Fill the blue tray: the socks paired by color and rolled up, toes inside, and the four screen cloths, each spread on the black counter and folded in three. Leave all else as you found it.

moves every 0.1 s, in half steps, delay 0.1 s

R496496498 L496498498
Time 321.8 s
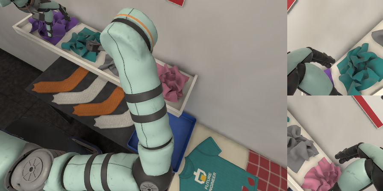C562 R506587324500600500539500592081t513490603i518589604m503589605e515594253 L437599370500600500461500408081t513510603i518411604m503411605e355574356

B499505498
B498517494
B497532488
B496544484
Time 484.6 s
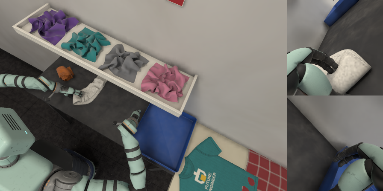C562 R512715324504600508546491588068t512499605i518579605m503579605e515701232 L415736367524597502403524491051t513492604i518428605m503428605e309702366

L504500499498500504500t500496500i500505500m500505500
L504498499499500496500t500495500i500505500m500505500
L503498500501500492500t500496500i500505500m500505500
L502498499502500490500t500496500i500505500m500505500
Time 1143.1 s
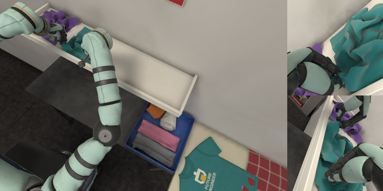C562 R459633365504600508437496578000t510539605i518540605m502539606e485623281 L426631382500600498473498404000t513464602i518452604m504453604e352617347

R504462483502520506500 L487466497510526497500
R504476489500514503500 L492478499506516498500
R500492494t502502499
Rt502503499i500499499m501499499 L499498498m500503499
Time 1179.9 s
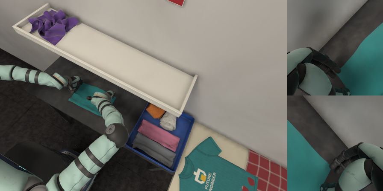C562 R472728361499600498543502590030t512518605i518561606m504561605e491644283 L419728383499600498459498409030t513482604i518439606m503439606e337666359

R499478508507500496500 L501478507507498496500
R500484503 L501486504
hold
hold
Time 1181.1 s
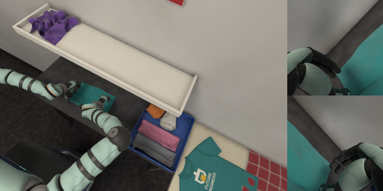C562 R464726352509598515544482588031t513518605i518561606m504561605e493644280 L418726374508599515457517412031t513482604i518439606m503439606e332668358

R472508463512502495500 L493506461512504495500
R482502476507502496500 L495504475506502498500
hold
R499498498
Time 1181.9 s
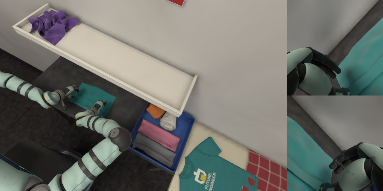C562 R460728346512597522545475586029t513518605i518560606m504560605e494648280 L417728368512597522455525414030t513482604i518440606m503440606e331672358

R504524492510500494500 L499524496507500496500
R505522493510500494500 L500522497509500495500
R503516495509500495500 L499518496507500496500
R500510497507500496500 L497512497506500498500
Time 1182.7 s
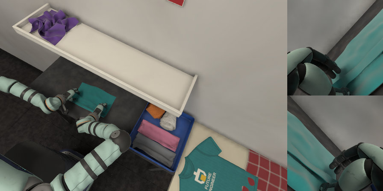C562 R462736346518593533543463582029t513518605i518560606m504560605e494659280 L416736367516594530456534417029t513481604i518440606m503440606e331680356

R509496514
R509498514
R507498515
R507498515
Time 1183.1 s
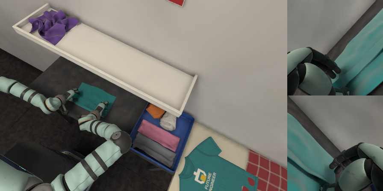C562 R464736350518593533543463582029t513518605i518560606m504560605e494660280 L416736367516594530456534417029t513481604i518440606m503440606e331680356

R506496513
R506496513
R507496515
R507496515 Lt500501501
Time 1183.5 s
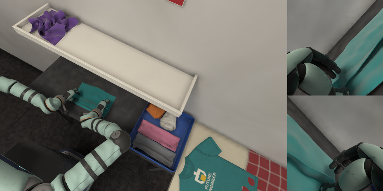C562 R465736352518593533543463582029t513518605i518560606m504560605e494659281 L416736367516594530456534417029t513481604i518440606m503440606e331680356

R509496514
R507496512
R504496507 Lt500502500
hold
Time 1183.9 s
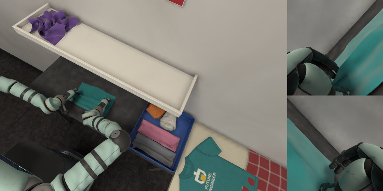C562 R467736356518593533543463582029t513518605i518560606m504560605e493659281 L416736367516594530456534417029t513481605i518440606m503440606e331680356

hold
hold
L498494501507500496500
L500490506512500493500
L503492510510500494500
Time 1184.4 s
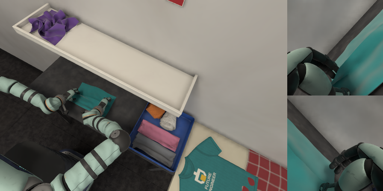C562 R467736356518593533543463582029t513518605i518560606m504560605e493659281 L416736368517593532457536418030t513482605i518440606m503440606e330680355

L506494513t500499500
L506496516e509488505
Re495496507 L507496518
L507498518
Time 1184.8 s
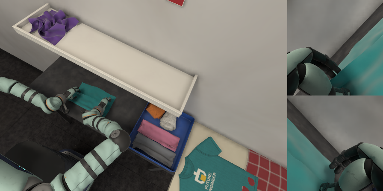C562 R467736356518593533543462582029t513518605i518560606m504560605e493659282 L418735372519591536458541419030t513482605i518440606m503440606e331680356

L509496516
L507496515
L507496515
L507496518
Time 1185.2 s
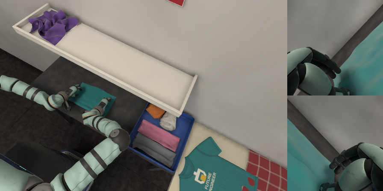C562 R467735356518593533543462582029t513518605i518560606m504560605e493658282 L419735375519591536458541419029t513482605i518440606m503440606e332679356

L507496518
L507498518
R499496498 L506496516498500501500
R501486502494500502500 L503486513493500504500
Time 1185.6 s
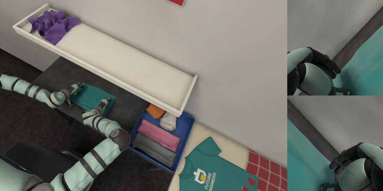C562 R467736356518593533543462582029t513518605i518560606m504560605e493658282 L421735379519591536458541419029t513482605i518440606m503440606e334678356

R504476505491500505500 L501476510487500506500e506466508
R505472506490500506500 L498474507485500507500e506460508
R505472506487500506500t500499500i500501500m500501500 L498474507484500509500t500501500i500499500m500499500
R509474511485498507500 L498476510482498510500
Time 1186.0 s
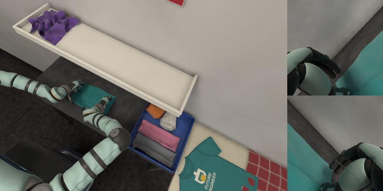C562 R468732357515595528544469584029t513518605i518560606m504560605e493654282 L422732382515595529456532416029t513482605i518440606m503440606e334672358

R511478517482498510500t500498500i500502500m500502500 L496476511482494510500t500502500i500498500m500498500
R513480518479498510500m500502500 L498478510482494510500
R513478518481496508500t500498500i500502500m500502500 L497478513481494508500t500502500i500498500
R513476518482496510500t500498500i500502500m500502500 L497478513481494508500t500502500i500498500m500498500
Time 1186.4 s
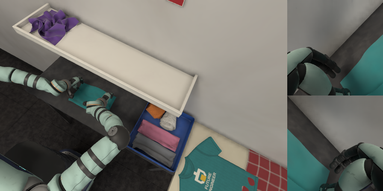C562 R470728360508599515545483588032t513517605i518562606m504562605e492647282 L421728384508598516457517411032t512483605i518438606m503438606e336665359

R510478518484498509500 L498480510482494510500
R506486510490498506500 L498486504490496506500
R501492502
L499496498500500500500
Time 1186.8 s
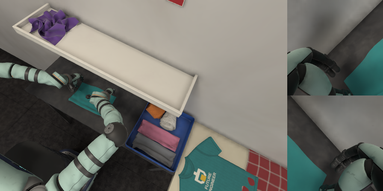C562 R472724364501600503543497590036t513515605i518564606m504564605e490642283 L420725386502600503460504408036t512485605i518436606m503436606e338661359

hold
R499498498i500499500m500499500 Lt500502500i500498500m500498500
R503504503 L499510496498500501500t500505500i500496500m500496500
R504510507t500501500 L499522493496500501500t500502500i500499500m500499500
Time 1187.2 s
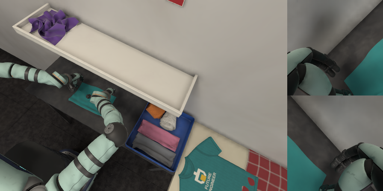C562 R472725364501600503543497590035t513515605i518563606m504563605e490642283 L420725386502600503460504408038t512485605i518436606m503435606e338661359

R506512510 L501526492496500501500t500506500i500494500m500494500
R505512512497498500500i500499500e488512513 L501526492497500503500t500501500i500498500m500499500
R503512510t500501500m500499500e486510514 L501528492497500503500t501507500i500493500m500493500
R505512509500498500500 L499526493t501508500i500492500m500492500
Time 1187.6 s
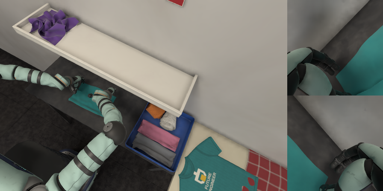C562 R473728367501600502542498591034t513516605i518562606m504563605e489645285 L421731385500600500460500408046t512490605i518431606m503431606e339664359

R502512506 L499518496
R501510502498500501500 L499512496
R501508502 L499510496
R501508502 L500510497
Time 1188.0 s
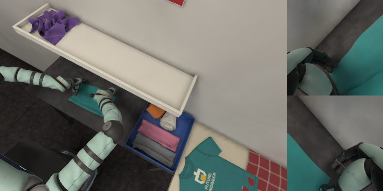C562 R474731368501600501542499591033t513516605i518562606m504562605e487647287 L421736384500600499460499408061t513497605i518424606m503424606e340667358

R501510502500500500500 L499510498
R501510502 L499508498t500503500i500498500m500498500
L497504497
R499498498500500500500 L496502495t500504500i500496500m501495500
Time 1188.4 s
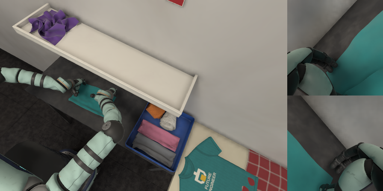C562 R474734369500600500542499591033t513516605i518562606m504562605e487650288 L421738384500600500460500408064t513499605i518422606m503423605e340669358

L495502494t500505500m501494500
L495502494t499506499i500497499m501494499
L496502493t499508499i500496500m500492500
L496502493t499508499i500495500m500492500
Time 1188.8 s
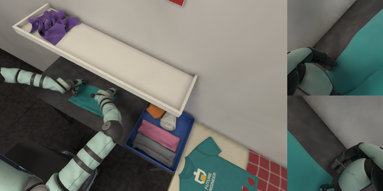C562 R474734369500600500542500591033t513516605i518562606m504562605e487650288 L420738383500600500460500408072t513503605i518418605m504418605e340669358

L495502494t500508498i500494499m500491500
L496502495m500492499
L497502497t501504499i500497499
Lt501502499m500497500
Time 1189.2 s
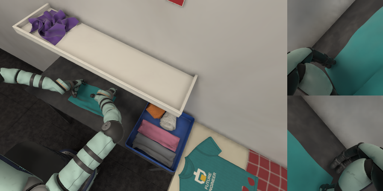C562 R474734369500600500542500591033t513516605i518562606m504562605e487650288 L420738382500600500460500408081t512510603i518414605m504411605e339669358

L499494498t501500500i500498499
L499488498496500501500t500498500m500499501e504488502
L499482498t500497501i500501500m500502500
L499482498t500492502i500501500m500503500
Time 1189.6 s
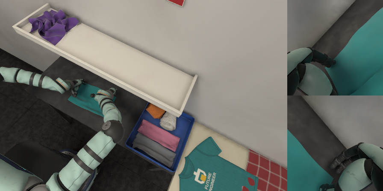C562 R475734369500600500542500591033t513516605i518562606m504562605e487650288 L420737382500600498460498408081t513510603i518415605m504409605e339668358

L502486506t500491501i500502499m500505500
L504490515t500492501i500504499m500508500
L505492519t500494500i500507499m500512500
L507494518502498499500t500493500i500510499m500513500
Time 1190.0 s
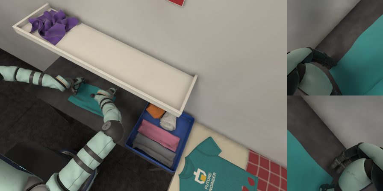C562 R475734369500600500542500591033t513516605i518562606m504562605e487650288 L420735385499600498460498408071t513501604i518420605m504416605e340667358

L506494516t500489500i500511500m500513500
L504492517t500497500i500502500m500501500
L505492519503500500500t500491500i500505500m500502500
L506494516504498499500t500497500i500504500m500504500
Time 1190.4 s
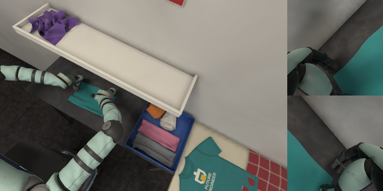C562 R475734369500600500542500591033t513516605i518562606m504562605e487650288 L422734389500600499461499408053t513493605i518429605m504427605e341667358

L502494509t500491500m500511500
Lt500496500i500505500m500510500
Lt500496500i500505500m500505500
Lt500497500i500505500m500503500
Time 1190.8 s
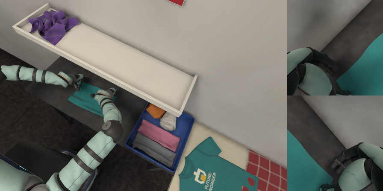C562 R475734369500600500542500591033t513516605i518562606m504562605e487650288 L423734391500600500462500408039t513487605i517434605m504436605e342667358

Li500502500m500501500
L500498497t500492499i500505500m500503500
R499500496 L500500497t500499500i500501500m499500500
R498506494 L500506497t500494499i500504500m500502500
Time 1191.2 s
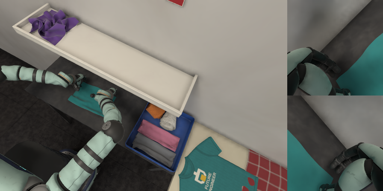C562 R474734369500600500542500591033t513516605i518562606m504562605e487650288 L423734391500600500462500408030t513481604i517440605m504439605e342667358

R498510491 L502510499t500502500i500499500m500499500
R498512491 L502512499
R498512494 L502510499m500499500
R499508496 L500508497
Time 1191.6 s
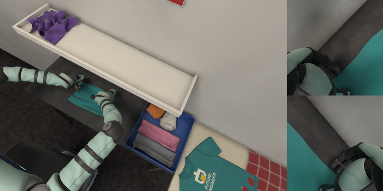C562 R474737368500600500542500591033t513516605i518562606m504562605e487652288 L423737391500600500462500408031t513482604i517439605m504438605e344669358

R499506496 L499506498
R497504497 L499504498
R497504497t500502500i500498500m500499500 L499504496t500498500i500501500
R499504496t500507499i500495499m500497499 Lt500492499i500505499m500502500
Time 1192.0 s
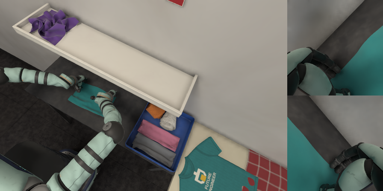C562 R474738367500600501542499591032t512517605i518562606m504562605e487653288 L423738391500600501462501408032t513483604i517439605m504438605e344670357

R499504496t501512498i500491498m500495499 L497504497t501487497i500508498m500504499
R499504496t502516496i500489497m500494498 L497504497t501484497i500510498m500505499
R499504496t501515496i500491498m500495499 L498504494t501487497i500508498m500505499
R498502494i500493499m500496499 L498502494i500506499m500504500
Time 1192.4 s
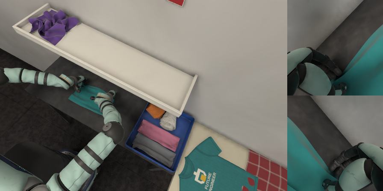C562 R474739367500600500542500591013t513529602i518553603m504557604e487653288 L423739391500600501461501408013t513470602i517446603m504442604e344670357

Rm500497500 L496500493t500495499i500505499m500504500
R496500493t500503500i500496500m500497501 L496500493t500496499i500504499m500503500
Rt500503499i500496499m500497500 Li500504499m500503500
R498500494t501504499m500497500 L496500495t500496499i500504500
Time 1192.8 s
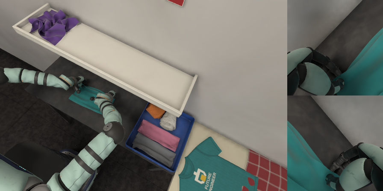C562 R474739366500600501542499591003t514535601i518548603m504552603e487653287 L423739390500600501462501408003t514465601i517451603m504447603e343670357

R498500494t501505499i499495499m500497500 L498500494m500502501
R498500494 L498500494t500495499i500505500
R496500493t500505499i499494499m500497500 L496500493i500505499m500503500
Rt501506498 Lt501493498i500506498m500503499
